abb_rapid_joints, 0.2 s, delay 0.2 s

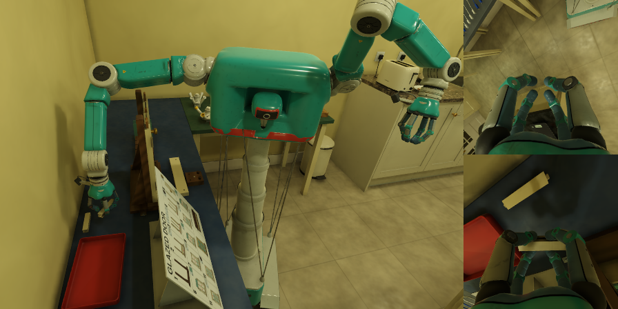R joints 40 83 -83 89 88 -43 -111, 347 -555 829, 3 -1 -100, -59 80 -3, 21, tips 0 -17 122, 19 0 122, 0 18 123, -19 0 122. L joints 141 16 117 135 -112 -72 -76, 274 443 1199, 29 -15 -94, -81 -56 -16, 19, tips 0 16 123, 17 0 123, 0 -16 123, -17 0 123. Torso joints 552. Base. Camera 1054 -91 1585, -84 -2 -55, -7 99 7
T_ROB_R: MoveAbsJ [40.1,83.5,-82.6,88.7,88.2,-43.2,-111.1], vmax, fine, tool0;
T_ROB_R: g_MoveTo 21.3;
T_ROB_R: Set_thumb [0.0,-17.0,122.0];
T_ROB_R: Set_index [18.5,0.0,122.1];
T_ROB_R: Set_middle [0.0,17.7,122.5];
T_ROB_R: Set_ring [-18.6,0.0,121.9];
T_ROB_L: MoveAbsJ [141.1,16.0,117.3,134.5,-112.0,-72.3,-75.8], vmax, fine, tool0;
T_ROB_L: g_MoveTo 19.4;
T_ROB_L: Set_thumb [0.0,16.4,122.9];
T_ROB_L: Set_index [16.8,0.0,123.1];
T_ROB_L: Set_middle [0.0,-16.4,122.9];
T_ROB_L: Set_ring [-16.9,0.0,123.0];
Set_torso [552.3];
Set_base [0.0,0.0,0.0];

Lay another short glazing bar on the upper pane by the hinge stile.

T_ROB_R: MoveAbsJ [42.1,95.3,-78.9,104.6,79.8,-41.2,-89.3], vmax, fine, tool0;
T_ROB_R: g_MoveTo 6.9;
T_ROB_R: Set_thumb [0.0,-2.5,114.2];
T_ROB_R: Set_index [-2.7,0.0,109.6];
T_ROB_R: Set_middle [0.0,-5.5,108.9];
T_ROB_R: Set_ring [2.9,0.0,110.2];
T_ROB_L: g_MoveTo 19.3;
T_ROB_L: Set_thumb [0.0,16.1,122.8];
T_ROB_L: Set_index [17.6,0.0,123.1];
T_ROB_L: Set_middle [0.0,-17.1,123.4];
T_ROB_L: Set_ring [-17.0,0.0,123.0];
Set_base [0.2,0.0,0.0];
